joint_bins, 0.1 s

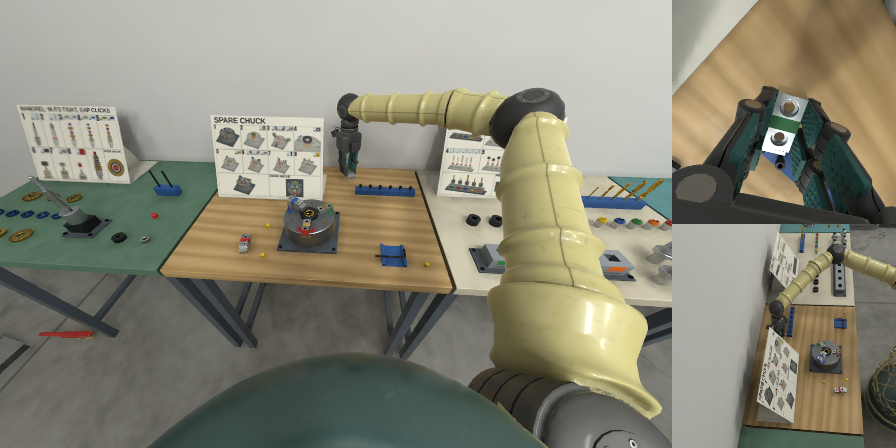R joints 110 37 62 78 -72 -79 21, 896 -276 939, 1 -1 -100, 23 -97 1, 25. Torso joints 574. Base. Head -15 45. Camera 129 -21 1425, 68 -18 -71, -26 -97 0

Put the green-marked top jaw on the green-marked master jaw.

134 130 126 140 129 129 163 28 128 128 128 128 128 128
